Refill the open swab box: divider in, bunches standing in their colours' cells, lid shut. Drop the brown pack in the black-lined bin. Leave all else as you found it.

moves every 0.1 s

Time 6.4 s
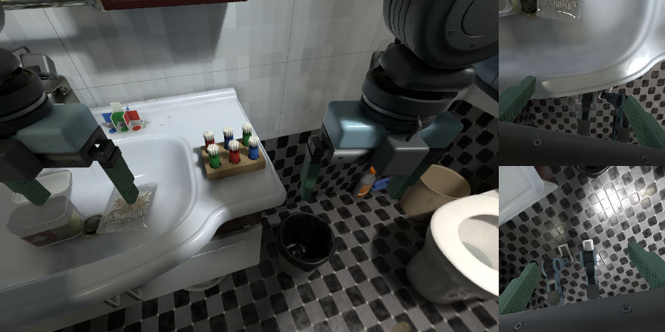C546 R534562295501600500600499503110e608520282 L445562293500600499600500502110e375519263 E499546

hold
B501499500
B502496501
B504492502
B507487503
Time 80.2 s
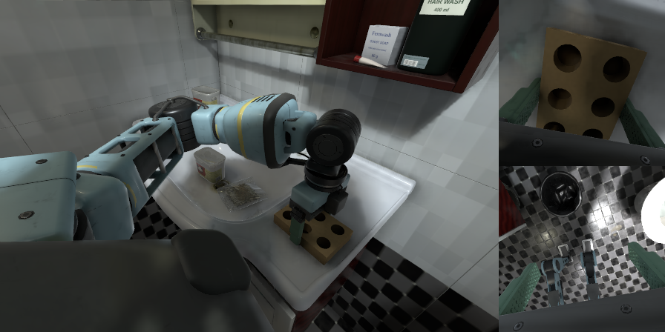C536 R574566230501600499552499414110e599524159 L532596325500600500577500564090e462551356 E559536

L500484500
L500470500e504486500
L500465500e504482500
L500469500
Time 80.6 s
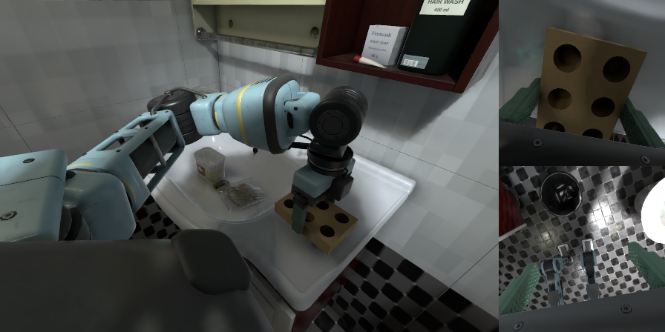C536 R574566230501600499552499414110e599524159 L532587325500600500577500564090e463546356 E559536

L500482500
hold
L500500500
hold
hold
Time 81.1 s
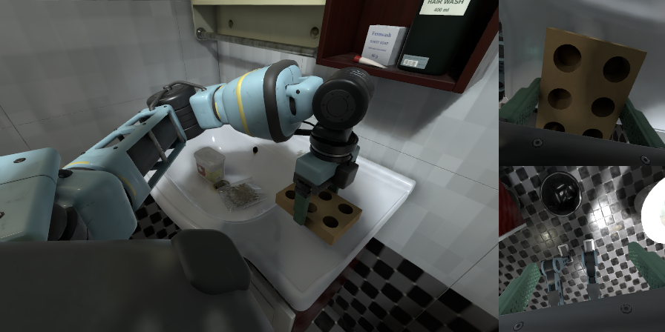C536 R574566230501600499552499414110e599524159 L532581325500600500577500564090e464544356 E559536

B500497499
B498493497
B497489494
B495485491
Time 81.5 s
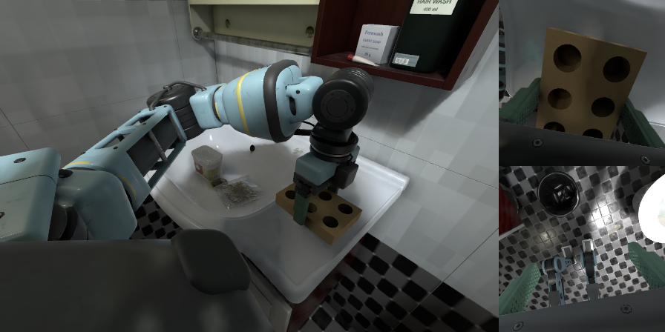C536 R574566230501600499552499414110e599524160 L532581325500600500577500564090e463544357 E559536

B494481489
B493477488
B492474486
B490471484
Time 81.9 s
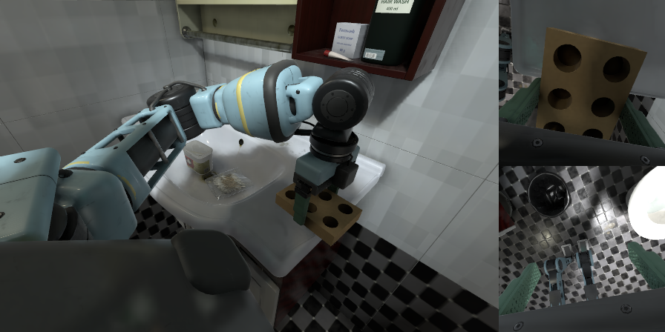C536 R574566230501600499552499414110e599524159 L532581325500600500577500564090e464544356 E559536

B489468482
B489466481
B489464480
B488463479
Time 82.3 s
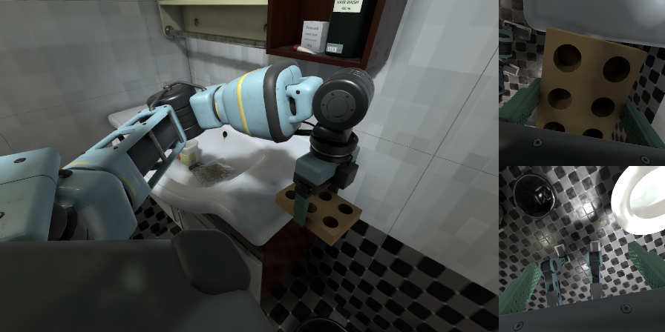C536 R574566230501600499552499414110e599524162 L532581325500600500577500564090e462544358 E559536

B488462479
B488462479
B488463480
B488464480
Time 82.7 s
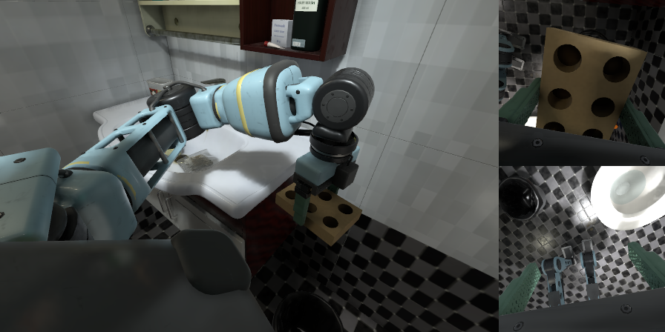C536 R574566230501600500552499414110e599524162 L532581325500600500577500564090e462544358 E559536

B489465481
B490467482
B490470483
B491473485
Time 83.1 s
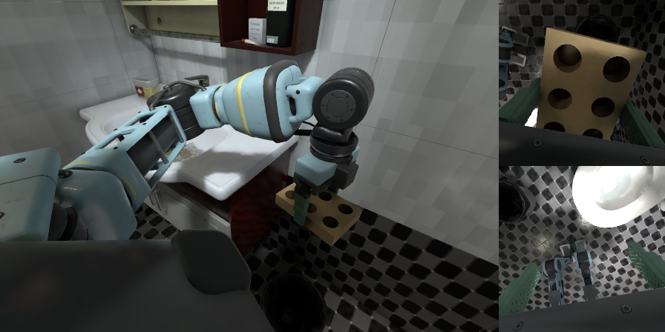C536 R573566231500600500552499414110e599524159 L532581325500600500577500564090e463544356 E559536

B492476486
B493479488
B495483491
B497488494
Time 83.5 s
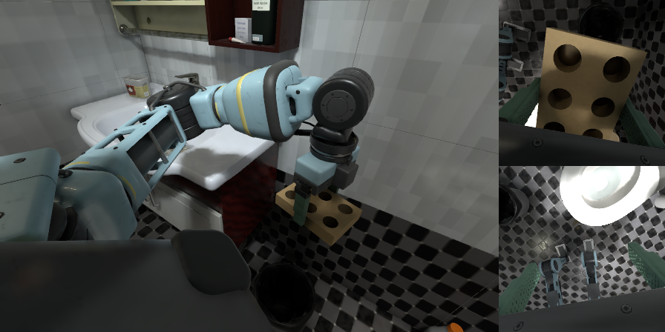C536 R574566231501600500552499414110e599524160 L532581325500600501577500564090e463544357 E559536

B498492496
hold
hold
hold
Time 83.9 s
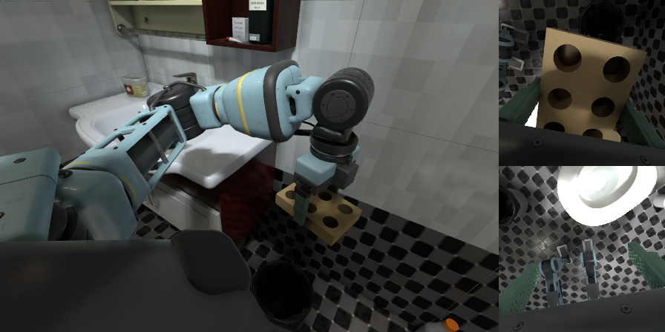C536 R574566230501600499552499414110e599524159 L532581325500600500577500564090e464544356 E559536

hold
hold
L502513508501500499500
L504527518
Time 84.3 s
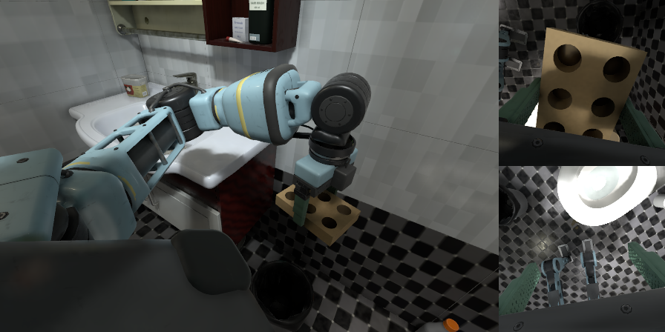C536 R574566231501600500552499414110e599524159 L532583326500600501577499564090e463545356 E559536

L505539524502500498500
L505545525502500497500
L505549524502500497500
L504550522503500497500e491515499
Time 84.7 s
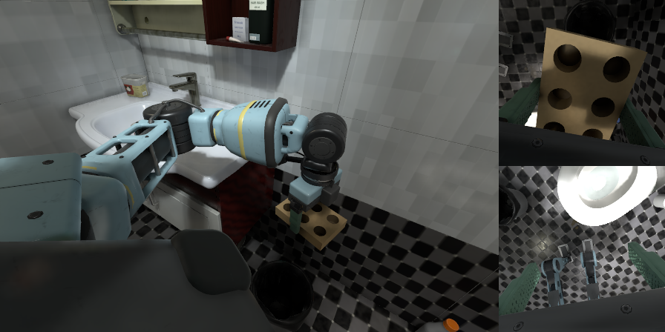C536 R574566230501600499552499414110e599524159 L534602336504600503577495564090e458553356 E559536

L503550520503500497500e492513499
L503551518503500497500e495516498
L502552516503500497500e496516498
L502552514503500496500
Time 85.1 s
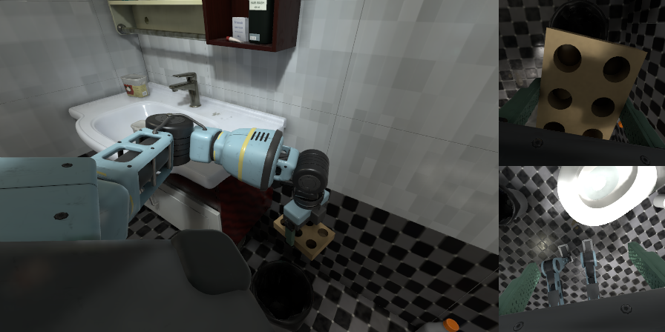C536 R574566230501600499552499414110e599524159 L535627345508599508576489564090e456559355 E559536

L502552513503500496500
L502552512503500497500
L501553512503500497500
L502553511503500497500e506519494
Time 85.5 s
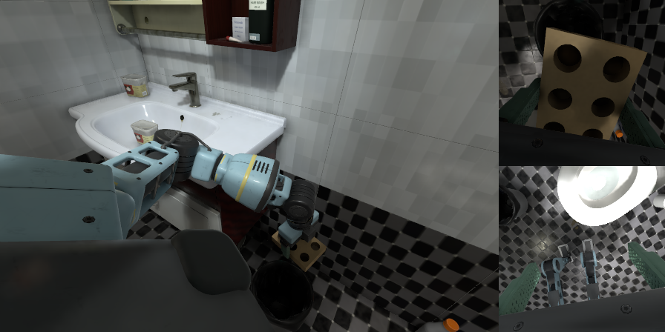C536 R574566230501600499552499414110e599524159 L536650350512598512576483563090e457568353 E559536

L501553510503500497500e508519493
L501552509503500497500e509523491
L501553508503500497500e510524490
L501553508504500497500e512525488
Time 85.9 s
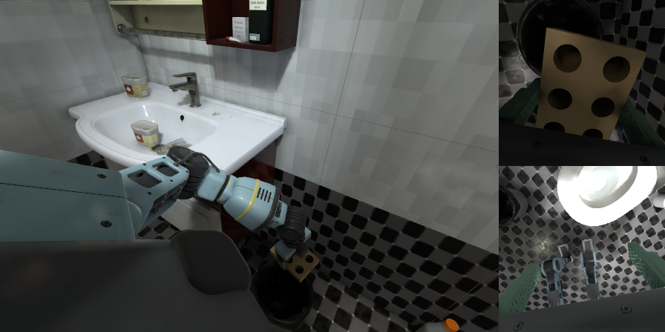C536 R574566230501600499552499414110e599524159 L536670354516598516575478562090e461577350 E559536

L501554507504500497500e513527485
L500553505503500497500e514528483
L500553504503500497500e515529480
L501550503503500497500e516529477
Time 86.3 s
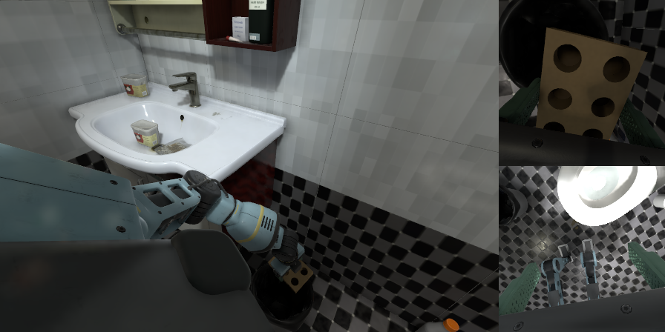C536 R573566230501600499552499414110e599524159 L536697356520596521574471561090e467589342 E559536

L501542502502500497500e515525477
L500531502502500498500
L500517501
hold
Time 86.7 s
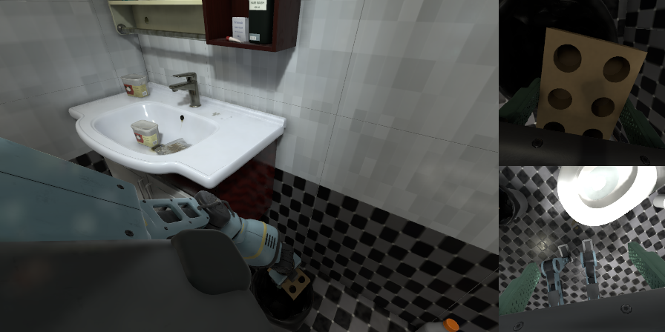C536 R574566230501600499552499414110e599524159 L536708357522595523573468560090e473598334 E559536

hold
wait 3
L499500501
hold
hold
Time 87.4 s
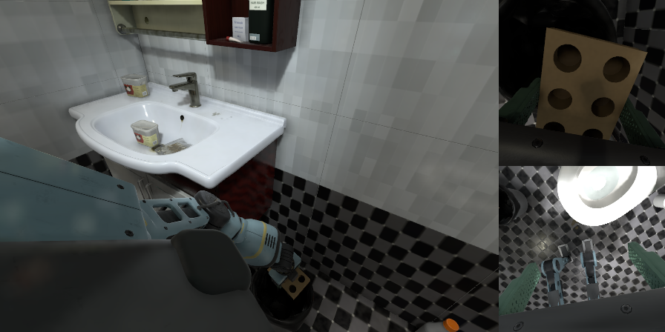C536 R574566230501600499552499414110e599524159 L536708357522595523573468560090e473598334 E559536

hold
L500500500500500499520
hold
L500500500500500500500
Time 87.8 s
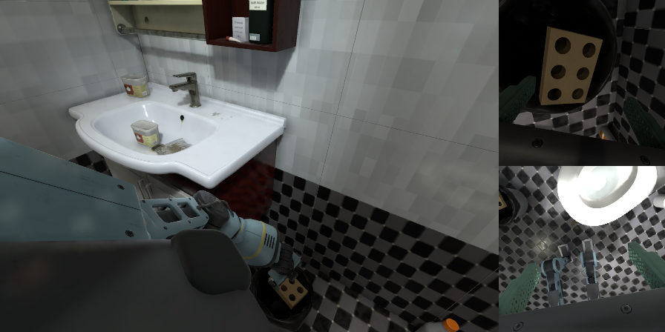C536 R574566230501600499552499414110e599524159 L536708357523595523573468560110e472598334 E559536

hold
L500494500
L500484500
L500475500
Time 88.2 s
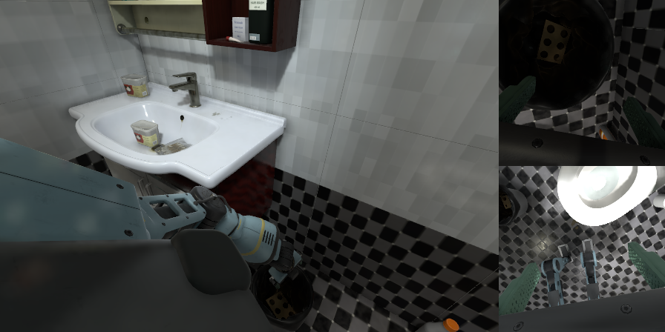C536 R574566230501600499552499414110e599524159 L536704357523595523573468560110e471597336 E559536

L500469500
L500469500e488481517
L500475500e492483513
L500483500
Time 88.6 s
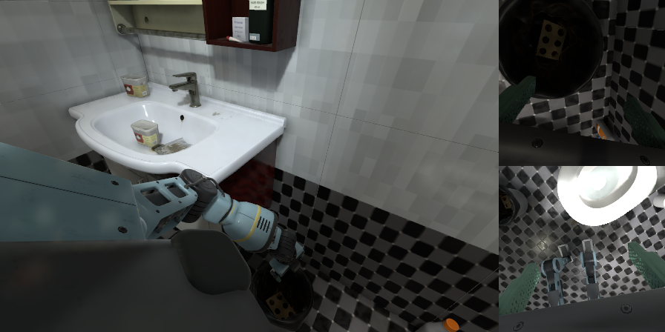C536 R574566230501600499552499414110e599524159 L536691357523595523573468560110e465589343 E559536

hold
hold
hold
hold
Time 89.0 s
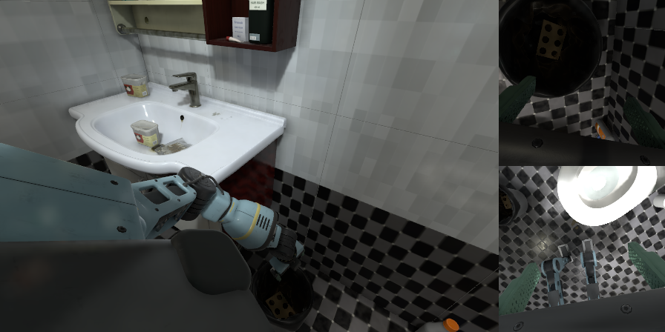C536 R574566230501600499552499414110e599524159 L536691357523595523573468560110e464588344 E559536

hold
hold
hold
hold
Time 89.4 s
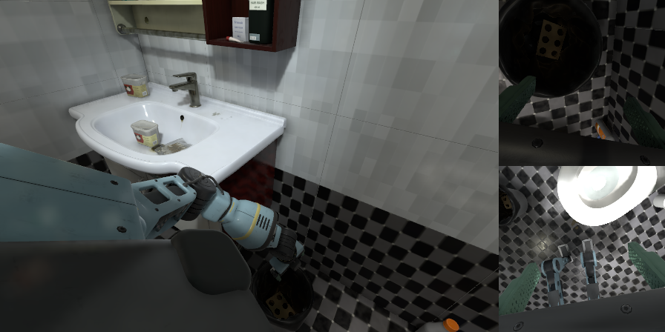C536 R574566230501600499552499414110e599524159 L536691357523595523573468560110e464588344 E559536

done
